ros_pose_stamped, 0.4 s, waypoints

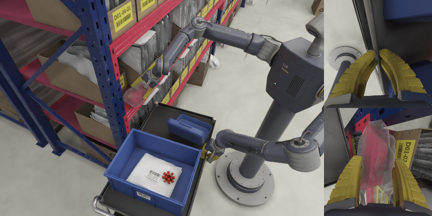R 799 -436 1094, 48 -35 -80, 43 -70 56, 80. L 596 15 856, 21 -25 -95, 60 -73 33, 5. Camera 1116 501 1959, -31 -62 -72, -89 45 -1
right_pose: {position: {x: 0.7994, y: -0.4362, z: 1.0936}, orientation: {x: 0.904, y: 0.292, z: 0.186, w: 0.252}}
right_gripper: {position: 0.0802}
left_pose: {position: {x: 0.5960, y: 0.0151, z: 0.8559}, orientation: {x: 0.929, y: 0.332, z: 0.055, w: 0.156}}
left_gripper: {position: 0.0053}

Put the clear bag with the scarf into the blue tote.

right_pose: {position: {x: 0.7957, y: -0.4179, z: 1.0991}, orientation: {x: 0.905, y: 0.290, z: 0.192, w: 0.246}}
right_gripper: {position: 0.0704}
left_pose: {position: {x: 0.5957, y: 0.0149, z: 0.8562}, orientation: {x: 0.931, y: 0.323, z: 0.055, w: 0.159}}
left_gripper: {position: 0.0003}
